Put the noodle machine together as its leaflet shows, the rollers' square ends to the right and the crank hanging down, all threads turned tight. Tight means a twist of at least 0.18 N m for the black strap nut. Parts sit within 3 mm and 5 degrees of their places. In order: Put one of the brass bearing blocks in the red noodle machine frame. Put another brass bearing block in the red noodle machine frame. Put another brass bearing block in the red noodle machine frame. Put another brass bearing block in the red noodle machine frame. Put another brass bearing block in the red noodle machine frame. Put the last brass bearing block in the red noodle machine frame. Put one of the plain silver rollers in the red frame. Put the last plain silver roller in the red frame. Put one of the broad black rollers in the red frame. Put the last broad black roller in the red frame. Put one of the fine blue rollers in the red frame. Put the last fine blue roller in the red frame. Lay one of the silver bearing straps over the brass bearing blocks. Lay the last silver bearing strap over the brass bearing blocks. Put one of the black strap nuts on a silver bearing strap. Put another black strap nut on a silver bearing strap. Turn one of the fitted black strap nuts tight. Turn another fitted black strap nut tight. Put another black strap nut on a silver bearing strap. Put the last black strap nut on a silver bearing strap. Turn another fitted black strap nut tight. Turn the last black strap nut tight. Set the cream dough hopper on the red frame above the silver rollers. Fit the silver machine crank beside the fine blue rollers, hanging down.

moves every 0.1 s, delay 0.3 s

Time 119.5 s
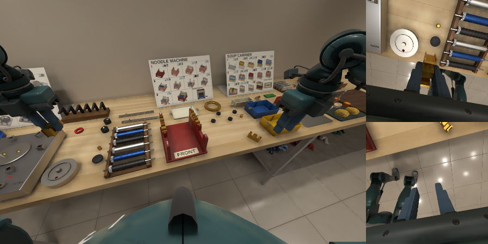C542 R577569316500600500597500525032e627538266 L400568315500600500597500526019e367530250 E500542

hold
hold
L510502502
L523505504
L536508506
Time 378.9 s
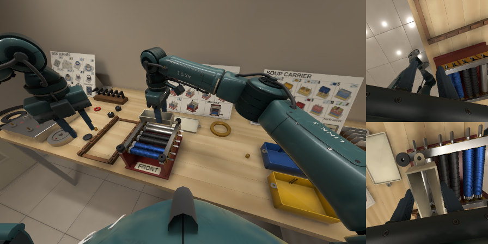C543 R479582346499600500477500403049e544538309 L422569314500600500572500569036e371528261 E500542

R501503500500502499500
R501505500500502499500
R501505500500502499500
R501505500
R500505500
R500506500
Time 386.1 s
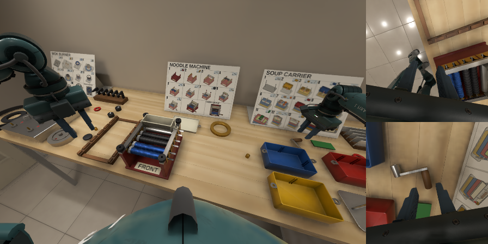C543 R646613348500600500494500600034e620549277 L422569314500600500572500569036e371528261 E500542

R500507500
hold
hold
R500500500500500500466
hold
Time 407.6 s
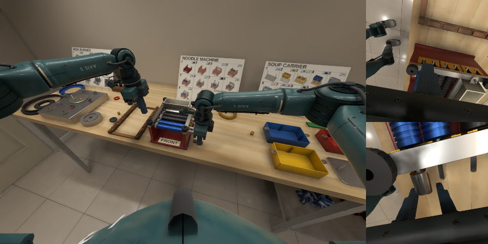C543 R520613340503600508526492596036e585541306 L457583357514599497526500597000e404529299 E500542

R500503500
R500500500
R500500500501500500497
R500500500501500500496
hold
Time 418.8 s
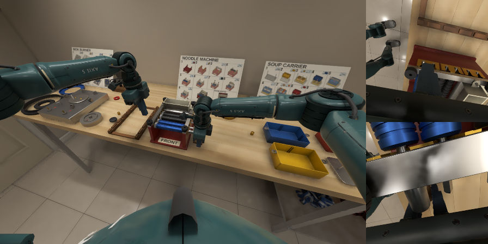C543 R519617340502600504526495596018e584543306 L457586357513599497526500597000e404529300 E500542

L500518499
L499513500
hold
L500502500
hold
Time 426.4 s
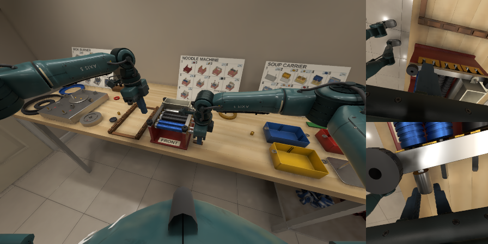C543 R519608340503600509526491596026e585538305 L457583357514599496527500596000e404529300 E500542

R500476509488500504500
R499482508490500503500
R499488505493500502500
R500494502496500501500
hold
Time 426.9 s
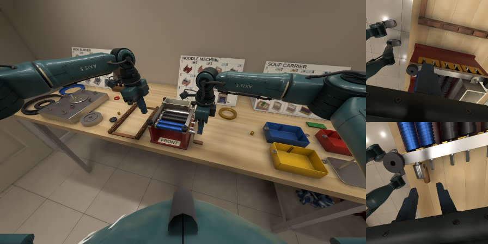C543 R519593342498600494526507596036e584534306 L457583357514599496527500596000e404529300 E500542

hold
hold
hold
R505493496501500500534 L494495496500500501540
R512484490503500499500 L488488490501500502540
R519473484504500499500 L480479484501500504540
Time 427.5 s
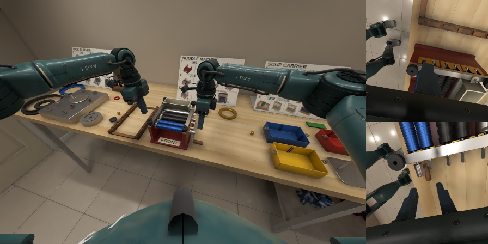C543 R519590343496599487526514595036e582533306 L457583357514599496527500596000e404529300 E500542

R524465480505500499500 L474473479501500505540
R528462478505500498500e531478480 L471471477501500506540
R527463478504500498500e528479479 L472472477501500506539
R523467480504500499500e523484481 L476475481501500505500
R519473484503500499500e518488484 L480480485501500504500
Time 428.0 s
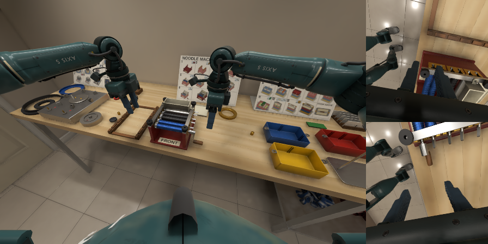C543 R530575335498600495526506596070e595525299 L446571348507600498527500596040e395524292 E500542

R515481489502500499500 L486486489500500503500
R509488493501500499500 L491492493500500502500
R504494497 L496496497
hold
hold
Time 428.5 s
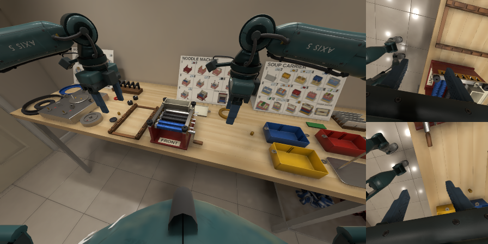C543 R539562327500600501527499596070e604519291 L436562340500600500527500596070e388520285 E500542

hold
hold
hold
hold
hold
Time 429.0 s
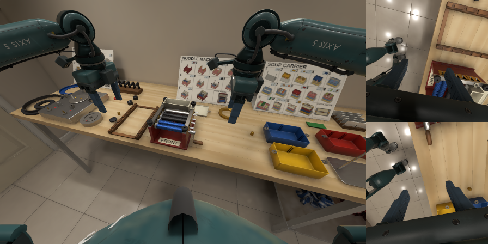C543 R539562327500600500527500596070e604519291 L436562340500600500527500596070e388520284 E500542

hold
hold
hold
hold
hold
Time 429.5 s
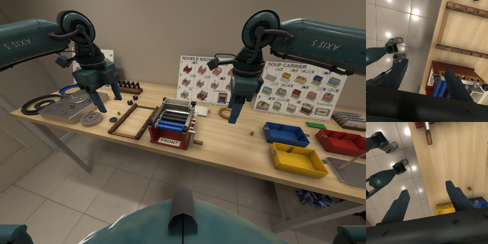C543 R539562327500600500527500596070e604519291 L436562340500600500527500596070e388520284 E500542

done
